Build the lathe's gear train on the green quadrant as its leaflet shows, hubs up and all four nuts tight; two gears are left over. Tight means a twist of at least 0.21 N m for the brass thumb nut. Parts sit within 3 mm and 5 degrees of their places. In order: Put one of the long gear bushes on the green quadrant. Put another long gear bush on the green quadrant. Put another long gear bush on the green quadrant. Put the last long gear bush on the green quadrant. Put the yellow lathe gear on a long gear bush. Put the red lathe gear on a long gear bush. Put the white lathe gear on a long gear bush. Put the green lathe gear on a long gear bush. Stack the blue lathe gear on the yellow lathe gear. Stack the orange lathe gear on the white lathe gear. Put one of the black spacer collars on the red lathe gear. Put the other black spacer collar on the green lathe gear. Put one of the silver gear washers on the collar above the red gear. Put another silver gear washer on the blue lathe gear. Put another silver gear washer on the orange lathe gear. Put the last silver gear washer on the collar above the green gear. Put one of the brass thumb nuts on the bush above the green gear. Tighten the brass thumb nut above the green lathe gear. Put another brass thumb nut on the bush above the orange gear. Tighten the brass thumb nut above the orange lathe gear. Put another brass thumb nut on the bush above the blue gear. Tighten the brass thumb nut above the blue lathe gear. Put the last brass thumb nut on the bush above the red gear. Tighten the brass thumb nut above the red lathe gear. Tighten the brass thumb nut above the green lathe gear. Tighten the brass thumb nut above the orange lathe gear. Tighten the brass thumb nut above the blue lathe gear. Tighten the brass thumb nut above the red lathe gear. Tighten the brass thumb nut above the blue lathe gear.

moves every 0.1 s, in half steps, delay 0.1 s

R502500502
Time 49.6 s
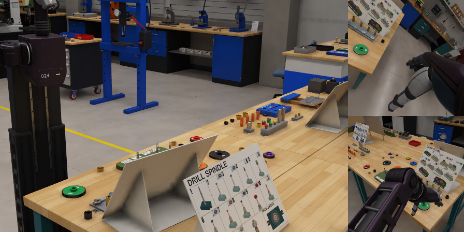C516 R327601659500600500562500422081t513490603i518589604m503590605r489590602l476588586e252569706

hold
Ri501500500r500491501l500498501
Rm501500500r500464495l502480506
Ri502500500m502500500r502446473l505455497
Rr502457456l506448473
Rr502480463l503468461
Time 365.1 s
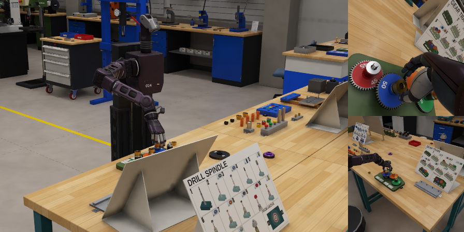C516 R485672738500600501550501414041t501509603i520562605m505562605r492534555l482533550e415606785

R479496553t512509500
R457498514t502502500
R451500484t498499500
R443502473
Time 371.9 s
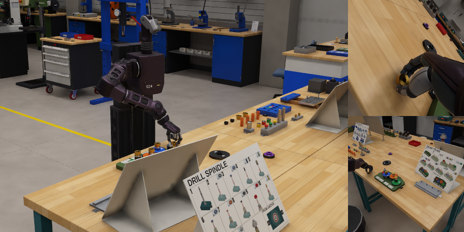C516 R500689792500600500596500473022t513522604i520556605m505557605r492534553l482533548e419616784

Rm500494498r500500498
Rr500500498l500500498
Rr500500498l500500498
hold
R500498502t501512497r500500498l500500498
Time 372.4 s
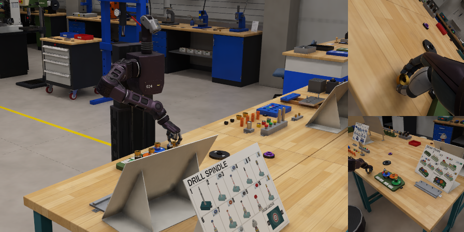C516 R500689792500600500596500473022t513522604i520556605m505556605r492534551l482534546e419616784

R500490502
R500480502
R502468502500504500500r500501498l500501499
R502458498500506500500
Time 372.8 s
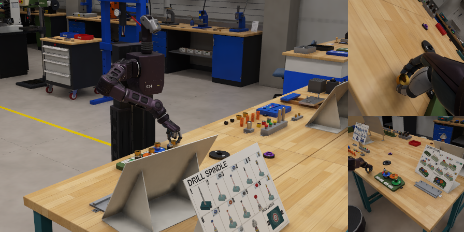C516 R500687792500600500596500473022t513522604i520556605m505556605r492534549l482534544e418615784

R501440488500512500500
R497424476500516500500e484452503
R494422452500520500500e482446505
R494430428500522500500r500501499l500501499
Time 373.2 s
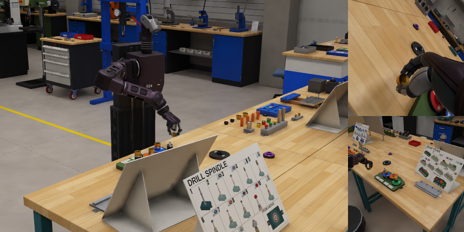C516 R500674788500600500593500464022t513522604i520556605m505556605r492535547l482535543e416608785

R492448410500522500500
R493460400498522500500
R491472395498524500500
R491478397500522500500
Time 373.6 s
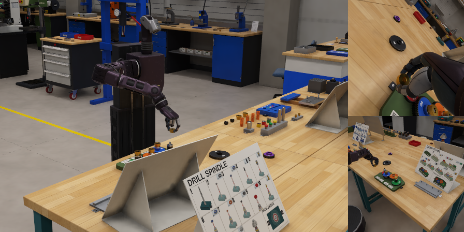C516 R498664769500600500586500450022t513522604i520556605m505556605r492535547l482536543e413601786

R493486404500520500500
R494498418498518502500
R495514446498514502500
R497522474498508500500
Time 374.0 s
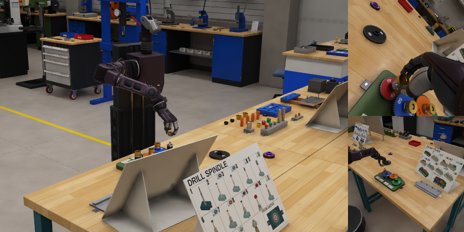C516 R496662750500600501579500438022t513522604i520556605m505556605r492535547l482536542e416601785

R498518492498504500500
hold
hold
hold
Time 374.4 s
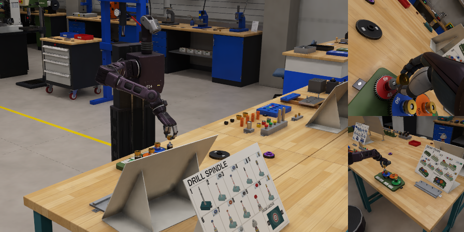C516 R496665747500600500577500436022t513522604i520556605m505556605r492535547l482536543e417602785

hold
hold
R502498504
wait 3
R500500504
R500504504
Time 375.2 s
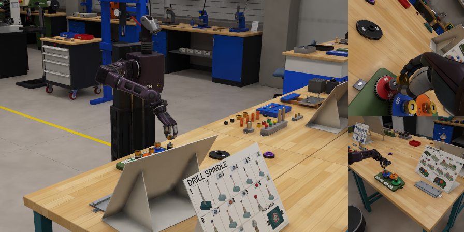C516 R496665748500600500577500436022t513522604i520556605m505556605r492535547l482536542e418602785

R500506504
R500506502
R500508502
R500508504
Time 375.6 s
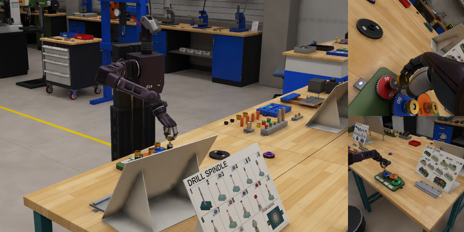C516 R496667748500600500577500436022t513522604i520556605m505556605r492535547l482536542e418603785

R502510504
R502510504
R500510502
R500512502
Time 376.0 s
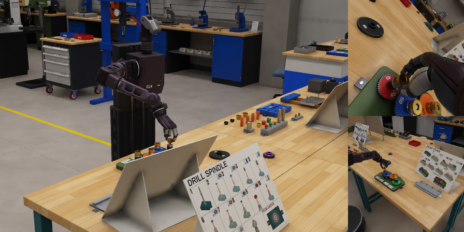C516 R496669748500600500577500436022t513522604i520556605m505556605r492535547l482536543e418604785

R500508504
R500502504
R500498504
hold
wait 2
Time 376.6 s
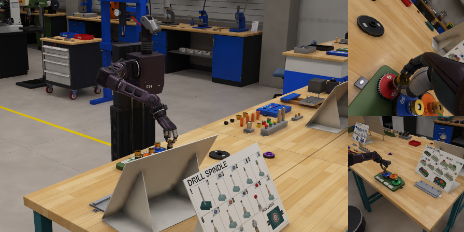C516 R496671748500600500577500436022t513522604i520556605m505556605r492535547l482536543e418605784

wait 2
R500500504500516500500
R500500504500530500500t500509498i499495499m500496499
R500500504500524500500t500503500i500498500m500498500
Rt501499500i500501500m500501500
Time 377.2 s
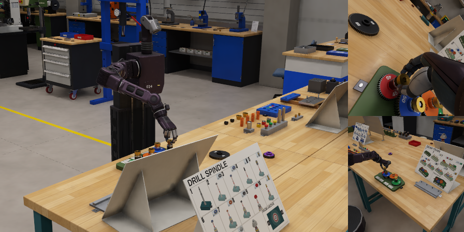C516 R496671748500600500568500426022t512522604i520556605m505557605r492535547l482536542e419605784

Rt501497500i500503500m500503500
Rt501495500i500505500m500504500
hold
Rr500500501l500500501
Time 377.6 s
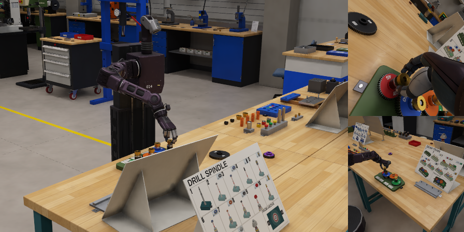C516 R496671748500600500567500426030t512518604i520560605m505561605r492535547l482536543e419605784

Rl500499503
R500498498m500501500r500499505l501498504
R501500476r500499504l501497504
R502502458r499500504l500499504
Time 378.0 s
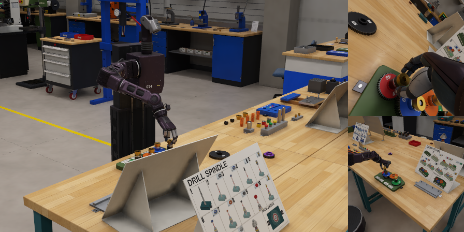C516 R496671747500600500567500426033t512517604i520562605m505562605r492535550l482534546e419605784

R511502479r500499504l500499503
R521500513
R535498532
R538498536t506505500r500500501
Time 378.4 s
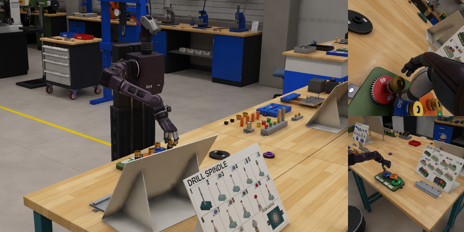C516 R498671744500600500567500426038t506512604i520562605m505563605r492533554l482532549e422606784

R514498551t510508500
R479498559t510512500
R457498528t503504500
R455498488t499500500
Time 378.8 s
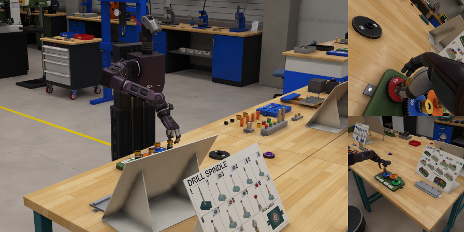C516 R498671753500600500568500426032t515518604i520562605m505563606r492534555l482532549e421605784

R456500466t497498500
R458502462m498491498
R490502457i498496499m499490498e512496499
R530500455i497492499m500497499e552498493
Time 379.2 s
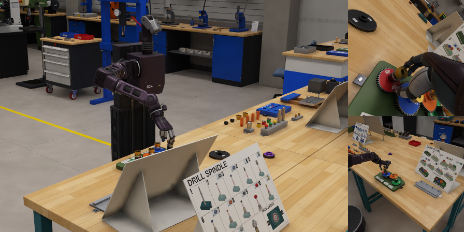C516 R491671747500600500567500426036t513517604i522568606m505563605r492534555l482532549e414606785

R549496482m500501500l500500501e554498493
R541498516i500499500r500500501
R536498534i500501500
R536498538t508503500
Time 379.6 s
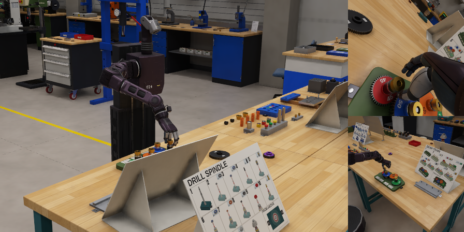C516 R498671744500600500567501426037t505512604i520562605m505562605r492534555l482532550e422605784

R514498551t511507500
R479498557t510510500
R455498526t502503500
R455498488t498500500
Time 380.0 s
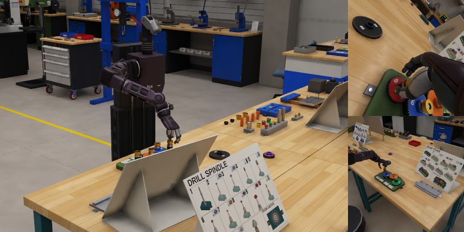C516 R499671753500600500567500426033t515517604i520563605m505563605r492534556l482532550e421605784

R456500466
R458502462m498491499
R488502455i499496500m499490498
R528500453i498491500m500496500
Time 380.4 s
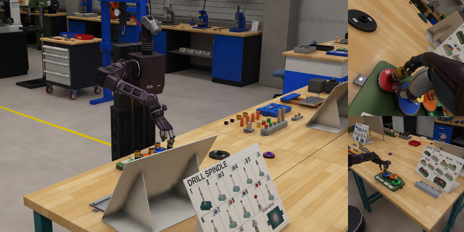C516 R491671747500600500568500426036t513517604i521568605m505563605r492534556l482532550e415605785

R549498482i500496500m501500500e554498493
R543498518i500499500e530492497
R536496534i500501500
R536496536t508503501i500501500m500501500
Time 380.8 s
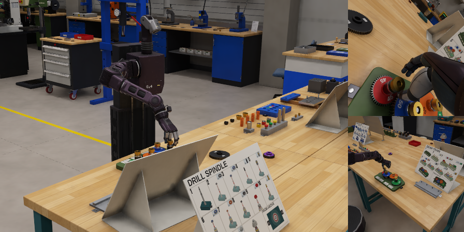C516 R498672744500600500567501426037t505512604i520562605m506562605r492534556l482532550e422605784

R512498551t510507501
R477498557t509510500
R455498526t502504500
R455498488t499500500
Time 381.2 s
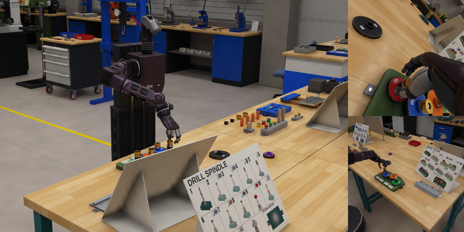C516 R498671753500600500567500426033t515517604i520562605m506563605r492534556l482532550e421604784

R456502466
R458502462t498499500m498491499
R490502455m498490499
R528500453i498492499m499496499
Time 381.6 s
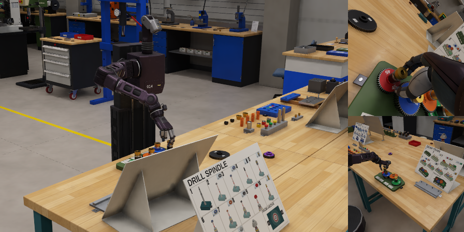C516 R491671747500600500568500426037t513517605i521568606m506563605r492534556l482532550e415604785

R547498482i499496500m499500500
R541498518i500499500m500502500e530494497
R536498534e524490499
R536498536t507502500i500501500
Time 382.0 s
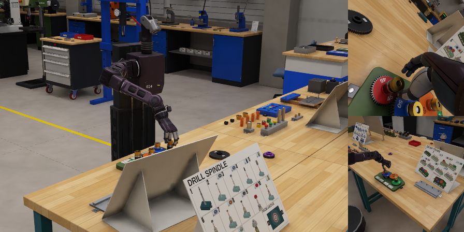C516 R498671744500600500567501426037t505512604i520562605m505562605r492534556l482532550e422605784

R514498551t510506500
R477498557t509510500
R455498528t502504500
R455498486t499501500
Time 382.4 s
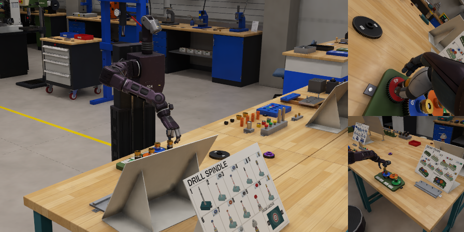C516 R498671753500600500567500426034t515517604i520563605m505563605r492534556l482532550e421603784

R458500466t498499500
R458502462m498491499
R488502455m498490498
R528500453i498491499m499496499
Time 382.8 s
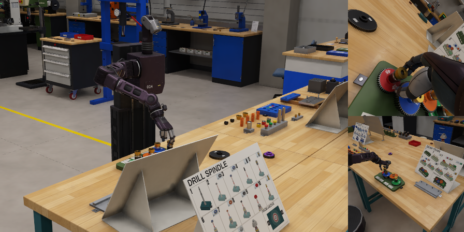C516 R491671747500600500568500426037t513517604i521568606m505563605r492534556l482532550e415604785

R549496482i500496500m500500499
R543498518i500499500m501502500
R536498532
R536496536i500501500m500501501
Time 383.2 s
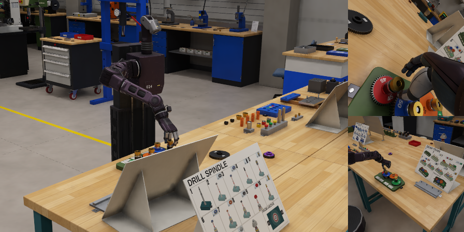C516 R498671744499600500567501426038t505512604i520562605m505562604r492534556l482532550e423604784

R512496551t510507501
R477498557t508510500e460490504
R457500526t502503500
R457498486t499500500
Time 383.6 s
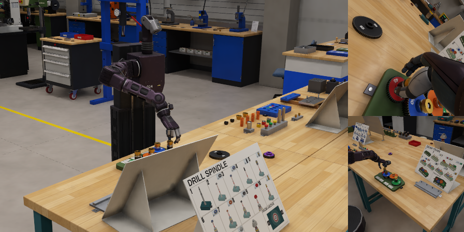C516 R498671753500600500567500426034t515517605i520563605m505564605r492534556l482532550e421603784

R456500466t498499500
R458502462m498491498
R490502455m499490498
R530500453i498491499m500496499
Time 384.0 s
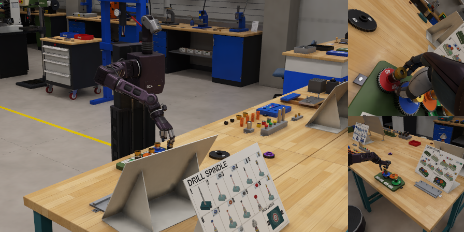C516 R491671747500600500568500426037t513516605i521568606m505563605r492534556l482532550e415603785

R549498482m500500501
R543498518i500499500m500502501
R536498534
R536496536
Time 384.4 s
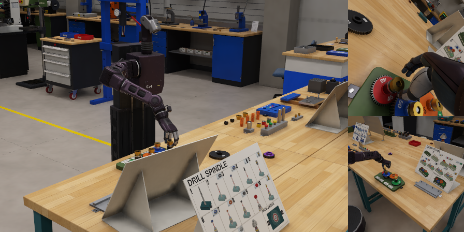C516 R498671744500600500567501426038t505512604i520562605m505562606r492534556l482532550e423604784

R512498551t510507500
R479498559t508510500e462490504
R470498545t502504500
R483498521t499500500
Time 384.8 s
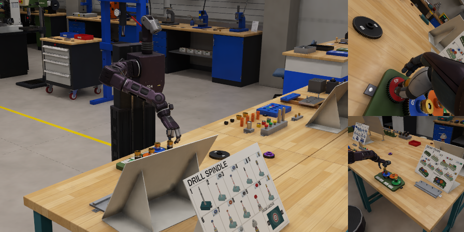C516 R499671754500600500567500426033t515517604i520562605m505563606r492534556l482532550e422603784

hold
R500500502m500497499
hold
R490498492t499500500m500497499e496492500
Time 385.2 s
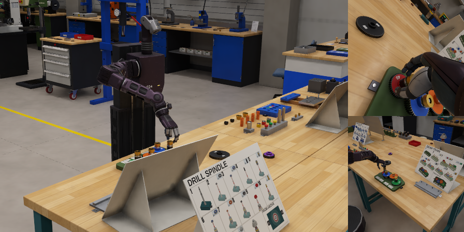C516 R498671755500600500567500426034t513516604i520562605m506564606r492534556l482532550e420603784

R479498475
R464500464m499497499
R450502460m498494498
R470500460m497489498
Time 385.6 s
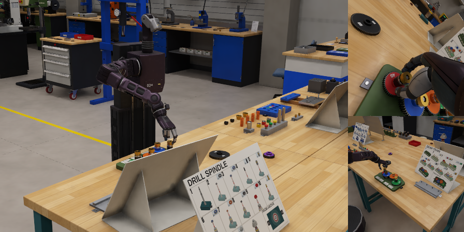C516 R495671750501600500568500427039t513516604i521566606m507570606r492534556l482532550e418602785

R508500452m498490498
R544498468i498493499m499499500
R548498500i500499500m500503501
R539498528m501504501
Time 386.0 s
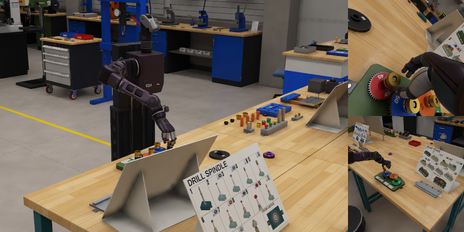C516 R497671742500600500567501426034t509514604i519561605m504560605r492534556l482532550e423602784

R538498534t504502500
R526498543t511503501
R497496564t515506501
R470496551t513509500e456492504
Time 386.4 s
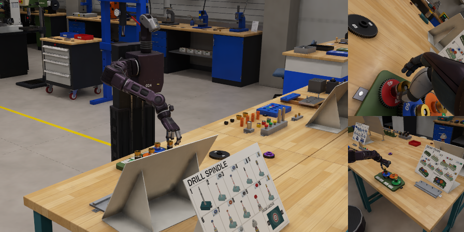C516 R501671749500600500568500426037t510513605i520562605m505563605r492534556l482532550e425602784

R456498506t502502500e462492504
R455500472t498499500
R452502460m498496499
R470502458m498490499
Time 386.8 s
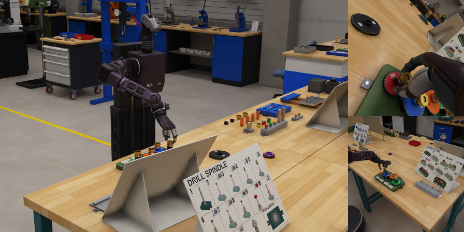C516 R495671750501600500568500427038t514517604i522565606m507570606r492534556l482532550e418601785

R509500448m498491498
R542498466i498493499m500498500
R546498502i499498500m500501500
R539498528i499500500
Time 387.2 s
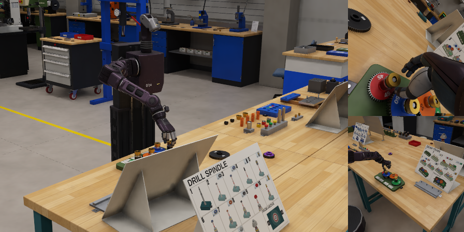C516 R497672742500600501567501426035t509514604i520562605m505561605r492534556l482532550e423602784

R538496534i500501500
R530496536t510504501
R508496538t515506501
R483490523t513511500
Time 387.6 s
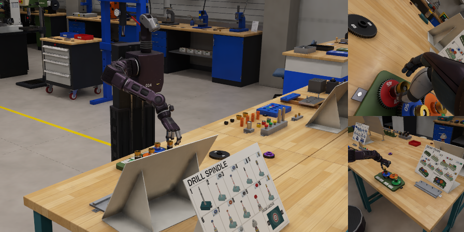C516 R501671748500600500568500426039t509511605i520562605m505562605r492534556l482532550e426602784

R466482498t503504500
R471480487t498500500
R486488491
hold
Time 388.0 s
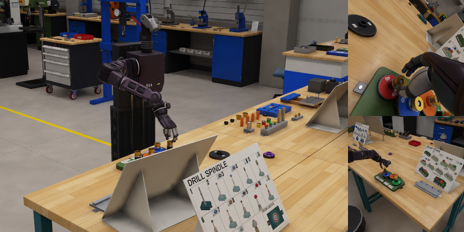C516 R496669748500600500567500426032t514517604i520562605m505562605r492534556l482532550e421600784

Rt499499500
hold
hold
Rt500497501i500504501m500497499
Rt500489502i498513502m499486490
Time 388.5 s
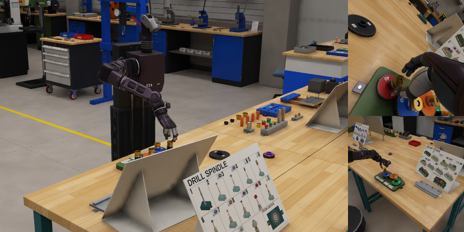C516 R496668748500600500567500426034t513516604i520563605m505562605r492534556l482532550e420600784

Rt499480500i496520500m499475473
Rt500478498i494519498m500479465
Rt500483497i495514497m501489470
Rt500491498m501498487
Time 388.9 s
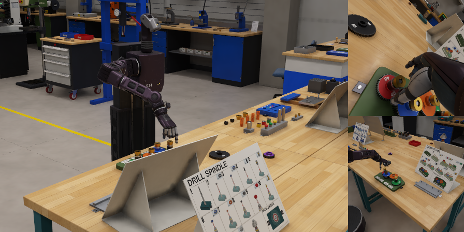C516 R496668748500600500567500426053t513495605i515584605m504537574r492534556l482532550e420600784

Rm500499495
Rm500500497
R500496502t500506501i499495501
R494488498500502500500t500511498i499489498
R485482489500504500500t500513494i500488495
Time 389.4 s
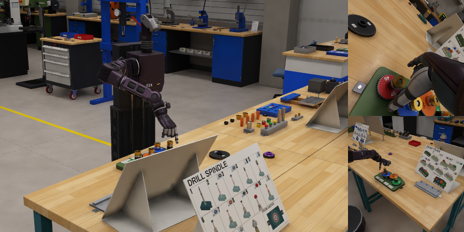C516 R496668747500600500567500426056t513493604i513586605m505536563r492534556l482532550e420600785

R467482470500508500500t500513488i500487487
R452488454500512500500t500511489i500490489e476494505
R439494439500514500500t501511492i501490492e474498505
R431496433500516500500t500502498i500499500m500500499r500500499l500500499e472506505
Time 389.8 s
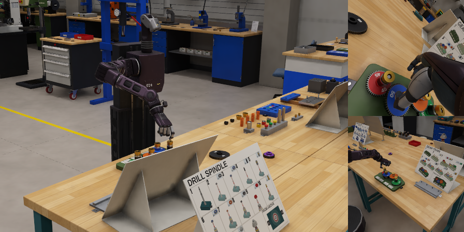C516 R490665742500600500563500423032t513508594i513570594m505536563r492534556l482532550e417599785

R427498430500516500500t500500499i500498500r499500500l501500500e474510505
R425500428498516500500t500502499i500499499e480512503
R429502430498516500500t500506499i501495498m500500499r500500499l500500499e486512503
R429506432498516502500t500502499i500498499m500500501r501500500l500501500
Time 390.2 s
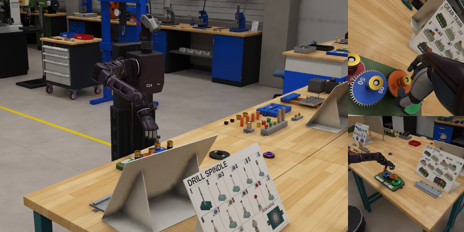C516 R475665727501600501555500416027t513512591i513566592m505536562r491533555l482532550e412600786

R439518441500514502500t500503499i500496499m500500499r500500499l500501499
R454530454498512500500t500498500i500499500m500500501r500500501l500500501
R475534475498508500500t500501500i500497500m500500499r500500499l500500499
R490530494t500499501i499502501m500500501r500500501l500500501
